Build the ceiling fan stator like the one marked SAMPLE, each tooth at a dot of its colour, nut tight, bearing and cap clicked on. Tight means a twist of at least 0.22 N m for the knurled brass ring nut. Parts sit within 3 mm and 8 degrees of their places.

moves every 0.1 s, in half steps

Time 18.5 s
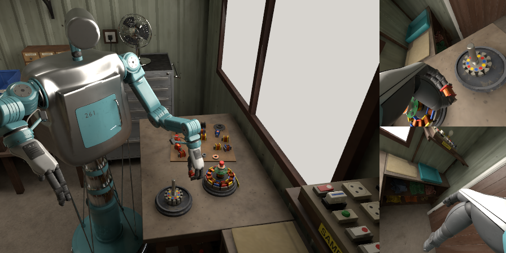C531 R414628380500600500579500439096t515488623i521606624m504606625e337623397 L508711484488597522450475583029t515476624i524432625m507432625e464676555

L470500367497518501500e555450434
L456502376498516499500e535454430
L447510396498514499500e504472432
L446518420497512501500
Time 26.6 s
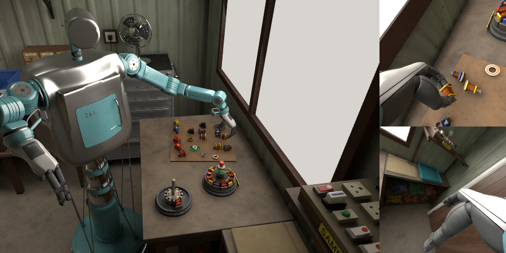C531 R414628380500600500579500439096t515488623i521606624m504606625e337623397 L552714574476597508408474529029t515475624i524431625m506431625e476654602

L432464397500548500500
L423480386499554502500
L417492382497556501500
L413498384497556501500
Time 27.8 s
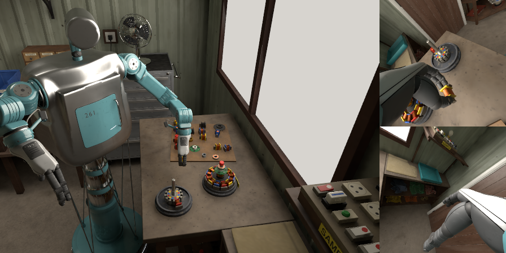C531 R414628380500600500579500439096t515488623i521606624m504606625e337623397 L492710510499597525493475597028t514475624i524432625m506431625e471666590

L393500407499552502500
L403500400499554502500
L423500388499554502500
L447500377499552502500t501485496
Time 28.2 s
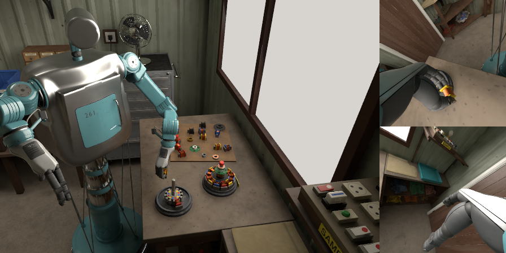C531 R414628380500600500579500439096t515488623i521606624m504606625e337623397 L473711487508597523532475592028t514475624i524432625m506431625e472671570

L480498371497546501500
L508500376497540501500
L524506393497530501500
L528514416498522499500
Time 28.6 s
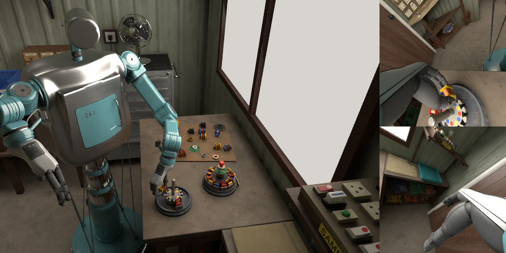C531 R414628380500600500579500439096t515488623i521606624m504606625e337623397 L475712462514597520555476580028t514475624i524432625m506431625e473665542

L525522445500514500500
L517524468
L510516487498502499500
hold
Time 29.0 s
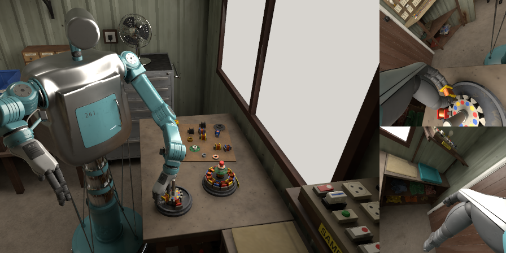C531 R414628380500600500579500439096t515488623i521606624m504606625e337623397 L478715456515597519560476577028t514475624i524432625m506431625e472661532

L502502501
hold
L500500500499500502500
L502502501498498506500
L502504501496496509500
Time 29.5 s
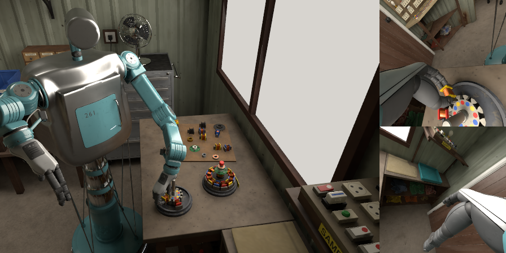C531 R414628380500600500579500439096t515488623i521606624m504606625e337623397 L478716456513597518560478577028t514475624i524432625m506431625e472661532

L502508501
L500510500
L500510500
L500512500t502485496i500506499
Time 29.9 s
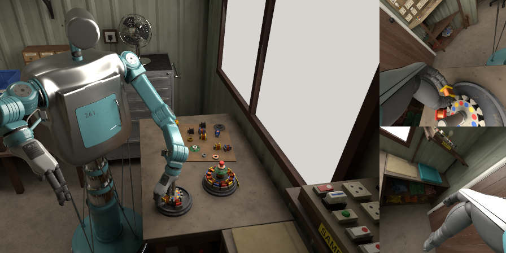C531 R414628380500600500579500439096t515488623i521606624m504606625e337623397 L478718456510598518559480578028t514475624i524432625m506431625e472662533

L500512500
L500512500
L500510500
L500510500
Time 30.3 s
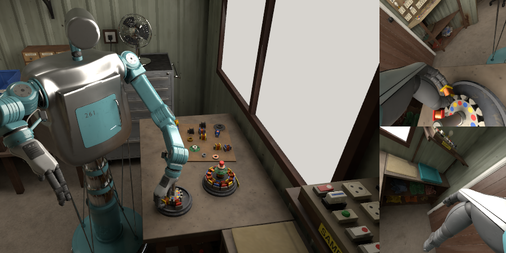C531 R414628380500600500579500439096t515488623i521606624m504606625e337623397 L478720456510598517559480578028t515475624i524431625m506431625e471662532

L499512502
L499510502
L500504500
hold
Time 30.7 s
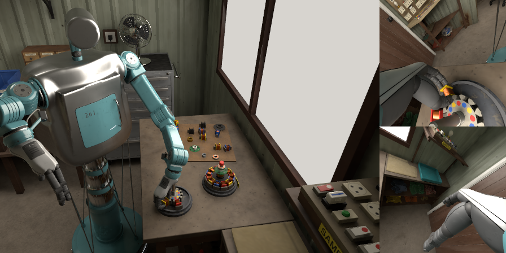C531 R414628380500600500579500439096t515488623i521606624m504606625e337623397 L478722456510598517559480578028t515475624i524432625m507431625e471663532

hold
L500502500499500502500t501493499i499503500m500504499
L500498500t500499500i500499500m500500501
L500484500t500501500m500499500
L500462500t500501500i500498500m500498500
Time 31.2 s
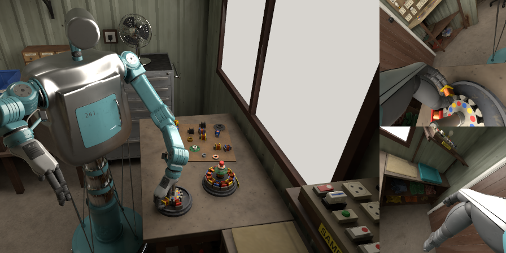C531 R414628380500600500579500439096t515488623i521606624m504606625e337623397 L478721456509598517559481578031t515476624i524430625m507430626e471663532

L498432504t500502500i500498500m500498499
L495412511500498500500t500504500i500496500m500496500
L487422536498496499500i500497500m500497500
L478446564496492498500
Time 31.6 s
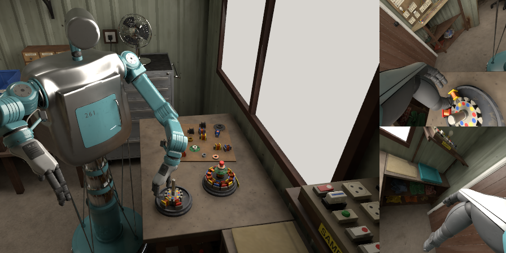C531 R414628380500600500579500439096t515488623i521606624m504606625e337623397 L477705459510598516558481579038t515479624i524427625m507427626e475662538

L479474599496488498500
L486492624494484498500e495538632
L505500636493480497500
L523502639493480495500
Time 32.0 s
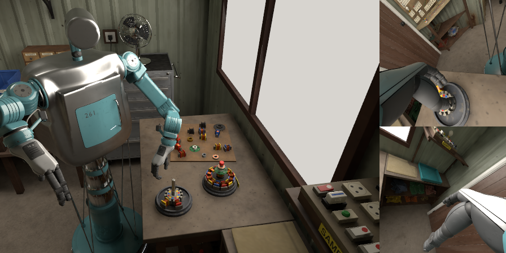C531 R414628380500600500579500439096t515488623i521606624m504606625e337624397 L474701483511599512548484586039t515480624i524426625m507426626e475669564

L541502636493480495500
L553504630493480495500
L561506626493480495500
L566508624493480495500e475436630
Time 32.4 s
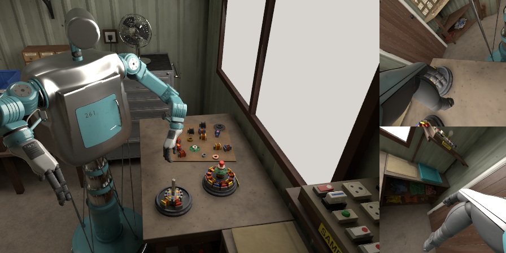C531 R414628380500600500579500439096t515488623i521606624m504606625e337624397 L485702511513599508534488593039t515480624i524426625m507426626e473661597

L566514624494480493500e468426619
L564520624495480491500e467418606
L561522625495480491500e463418591
L561524625494478493500e455432572
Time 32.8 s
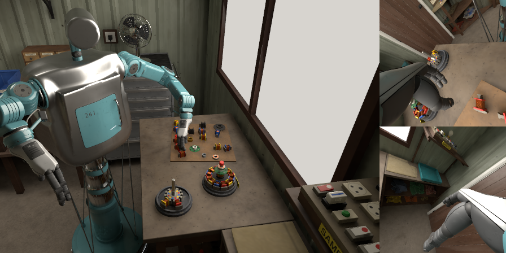C531 R414628380500600500579500439096t515488623i521606624m504606625e337624397 L499705538517598505519492598039t515480624i524426625m507426626e465644620

L556526627494478493500e441462554
L553526630497478492500e429492540
L549526635497478490500
L547524634497478490500
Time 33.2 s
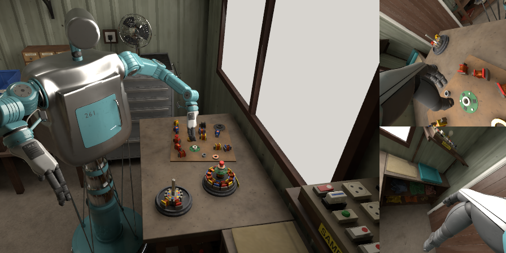C531 R414628380500600500579500439096t515488623i521606624m504606625e337624397 L511710565522597504503496600039t515480624i524426625m507426626e451640630

L544526635497478490500
L540526633497478492500
L535524625497480492500
L531522608499482493500
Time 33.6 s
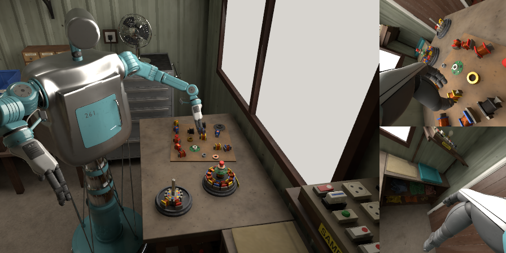C531 R414628380500600500579500439096t515488623i521606624m504606625e337624397 L520715593528596504487499599039t515480624i524426625m507426626e442645630

L522518578500486494500
L513512548500492496500e499504497
L504506521501496498500e502498501
hold
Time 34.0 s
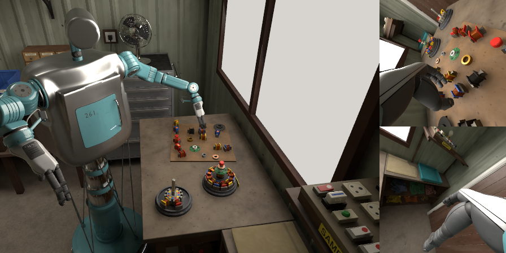C531 R414628380500600500579500439096t515488623i521606624m504606625e337624397 L524717605531595506480500598039t515480624i524426625m507426626e441647629

L500500500
hold
L500504500t500496500i499503500m500504500
L501520498t500497500i499501500m500502499
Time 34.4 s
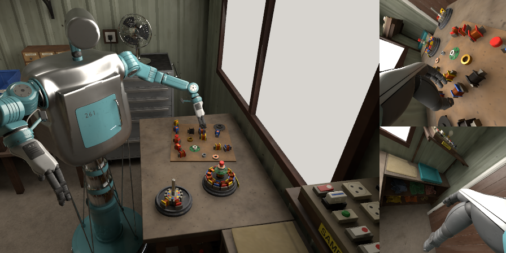C531 R414628380500600500579500439096t515488623i521606624m504606625e337624397 L524718605530595506480500598035t515478624i524428625m507428626e441647629

L499536497t501492499i499503500m500504499
L499538497t500499500i500501500m500501500
L500532500t500495499i500503499m500503499
L500518500t500501500i501502500m500501500
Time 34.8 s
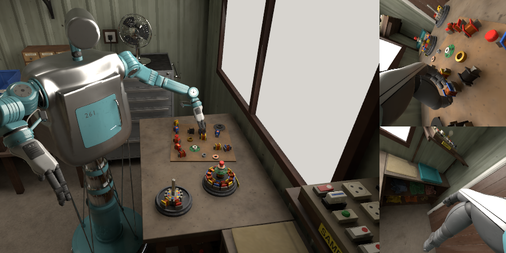C531 R414628380500600500579500439096t515488623i521606624m504606625e337624397 L524725605530595506480500598028t515474624i523430625m507431625e442651626

Lt500498500i500501500m500501500
Lt501492498i500504499m500504499
Lt500501500i500501500m500500501
Lt499501501i500501501m500501501
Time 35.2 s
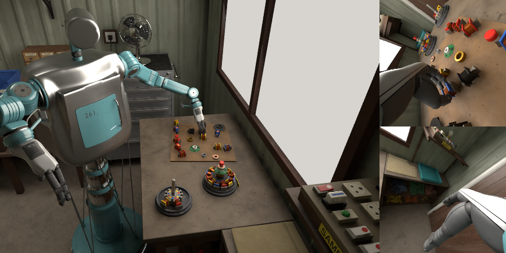C531 R414628380500600500579500439096t515488623i521606624m504606625e337624397 L524726605530595506480500598024t516471623i524432625m507432625e442652626

L500502500t499500502i500502501m500503501
Lt500498501i500504500m500505500
L500502500t500495500i500506500m500506500
Lt500494500i500505500m500506500
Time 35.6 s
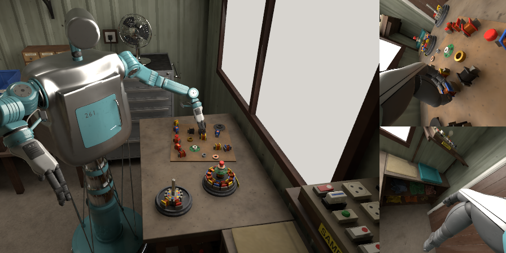C531 R414628380500600500579500439096t515488623i521606624m504606625e337624397 L524726605530595506480500598017t515469625i524437626m507438626e442652626

Li500505500m500506500
Lt500499499i500501499m500502499
Lt501492497i499504499m499504498
Lt501484495i499506498m499507497
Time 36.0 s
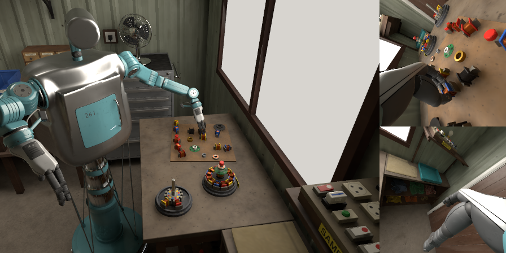C531 R414628380500600500579500439096t515488623i521606624m504606625e337624397 L524726605530595506480500598015t515468624i524439625m506439626e442652626

Lt502480493i499509497m499509496
L499496497
L496482488
L491464475500502500500t501482494i498509497m500510496
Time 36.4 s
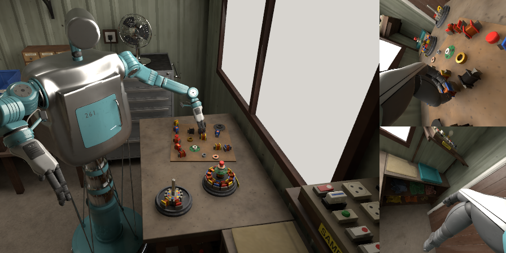C531 R414628380500600500579500439096t515488623i521606624m504606625e337624397 L523723603530595506480500598013t516467624i524439625m506439626e442651627

L481440451500504500500
L472426426500506500500
L464440399499508502500e489462521
L458468381499508502500e504474512
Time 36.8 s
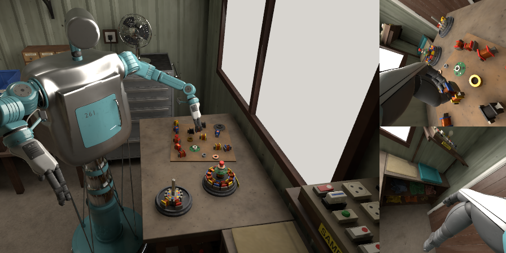C531 R414628380500600500579500439096t515488623i521606624m504606625e337623397 L517711586530595505485499599013t515467624i524439625m507439626e438644631

L453488373498510499500
L450496369498510499500
L451498367497510501500
L453500368499508502500
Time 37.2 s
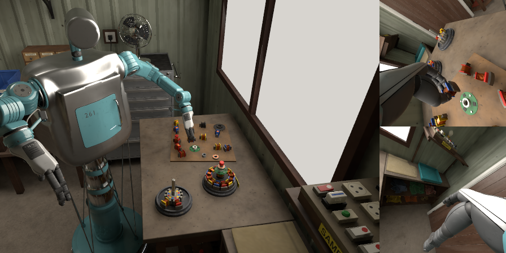C531 R414628380500600500579500439096t515488623i521606624m504606625e337623397 L506710557531595503492500600013t515467624i524439625m507439626e443644630

L452500370500508500500e527562455
L452498370498510499500e520576441
L452498370497510501500e520582426
L452500370499510502500e519582413
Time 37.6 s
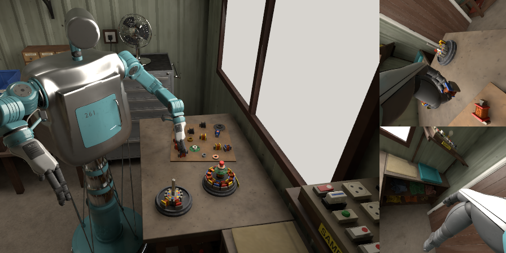C531 R414628380500600500579500439096t515488623i521606624m504606625e337623397 L496710529531595501498500600013t515467624i524439625m507439626e448659618

L452500370500510500500e514580402
L452498370498510499500e512572392
L452498370498510499500e506564386
L452500370499510502500
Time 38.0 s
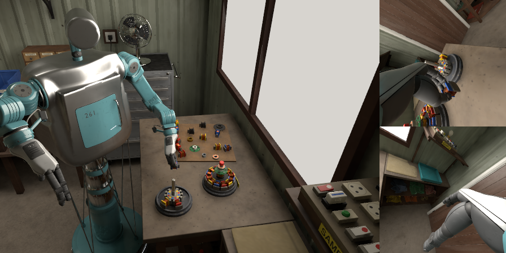C531 R414628380500600500579500439096t515488623i521606624m504606625e337624397 L485710501531595499505500600013t515467624i524439625m507439626e450675595

L454500371499510502500
L454500375498508499500
L458506392498508499500
L467514413
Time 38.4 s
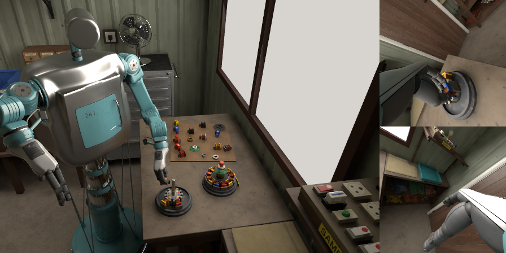C531 R414628380500600500579500439096t515488623i521606624m504606625e337624397 L476711476531595497511500599013t515467624i524439625m507439626e450682571

L477522441499504502500
L487524464499504502500
L495516485
hold
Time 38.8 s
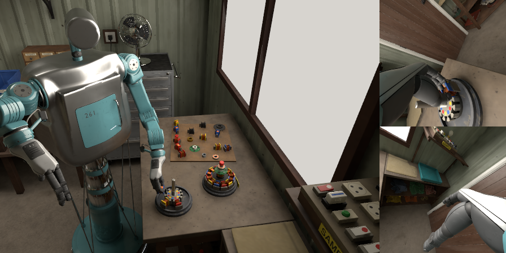C531 R414628380500600500579500439096t515488623i521606624m504606625e337624397 L474715469530595496513500599013t515467624i524439625m507439626e449682563

hold
L499500502
L500500500
hold
L500502500498502499500
L502506501497506501500
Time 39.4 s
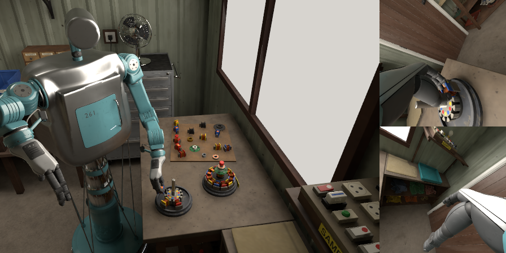C531 R414628380500600500579500439096t515488623i521606624m504606625e337624397 L474715469530595495514500599013t515467624i524439625m507439626e449683563

L504510502497506501500
L504510502
L500510500
L498510499
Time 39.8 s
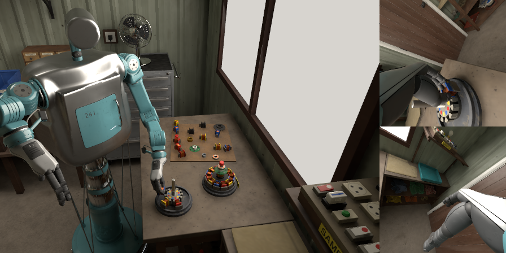C531 R414628380500600500579500439096t515488623i521606624m504606625e337624397 L474717469530595493516502599013t515467624i524439625m507439626e450682564

L500512500
L500512500
L500512500
L500510500
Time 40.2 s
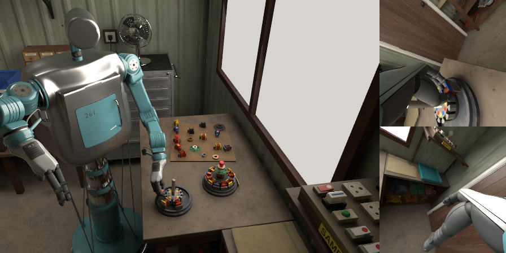C531 R414628380500600500579500439096t515488623i521606624m504606625e337624397 L474720469530595494516502599013t515467624i524439625m507439626e449682564

L500510500
L500508500
hold
hold
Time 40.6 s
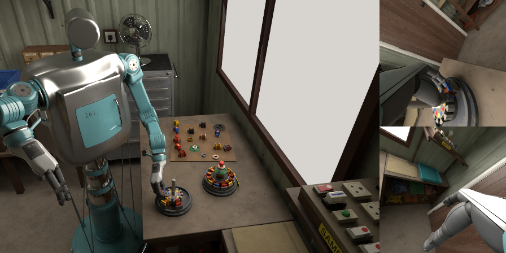C531 R414628380500600500579500439096t515488623i521606624m504606625e337624397 L474721469530595493516502599013t515467624i524439625m507440625e449683565

L499502502t500489497i499505499m499506498
L499500502t500498500i500501500m500501500
Lt500501500i500499500m500499500
L500496500t500501500i500498500m500498500
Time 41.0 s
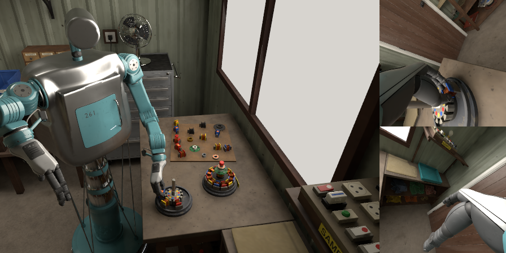C531 R414628380500600500579500439096t515488623i521606624m504606625e337624397 L474721469530595493516502599016t515470625i524438626m507438626e449683565

L497488501t500501500i500498500m500498500
L495478502t500502500i500497500m500498500
L497474512502498501500t500507500i500493500m500493500e494502504
L502470522502494501500t500510500i500490500m500489500
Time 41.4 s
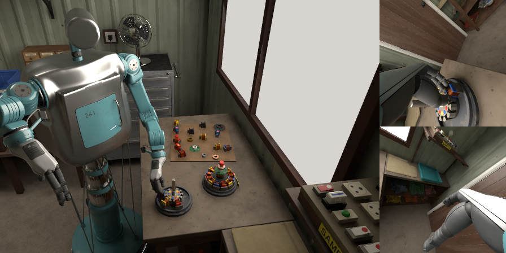C531 R414628380500600500579500439096t515488623i521606624m504606625e337624397 L473716471530595494515501599026t515474625i524433626m507433626e449683565

L506470544503486503500
L509474567507478505500
L514484592508468507500
L516494613509462510500
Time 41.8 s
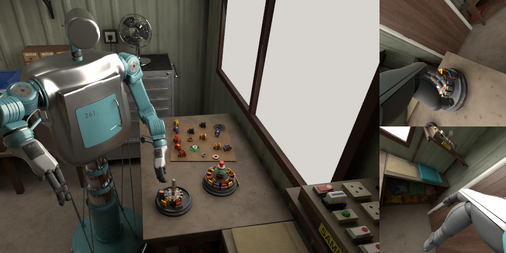C531 R414628380500600500579500439096t515488623i521606624m504606625e337624397 L476712488525597504496497600039t515480625i524426626m507426626e446683574

L517500626508458512500
L519500633510454513500e457486584
L520502636509454515500e453480582
L520502636507454514500
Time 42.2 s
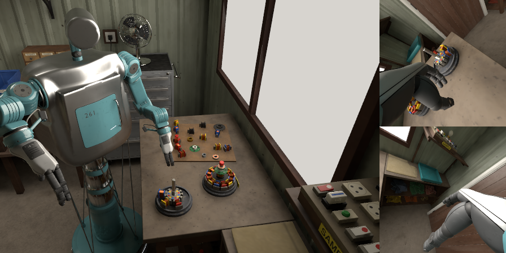C531 R414628380500600500579500439096t515488623i521606624m504606625e337623397 L479712516512598515465490593039t515480625i524426626m507426626e437680592

L522506637505452513500
L521510638505452515500
L521512638504452517500
L522512636503454514500
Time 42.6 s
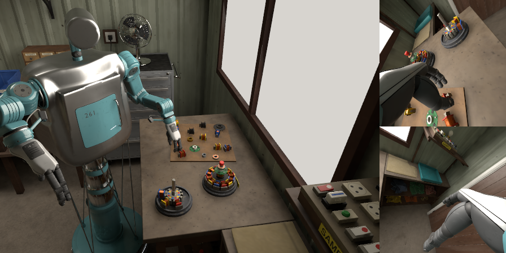C531 R414628380500600500579500439096t515488623i521606624m504606625e337624397 L483714546495598519436482575039t515480625i524426626m507426626e427671609

L521514634501454513500e448462543
L520514625501458513500e453470530
L515512606500464511500
L513512583501472509500
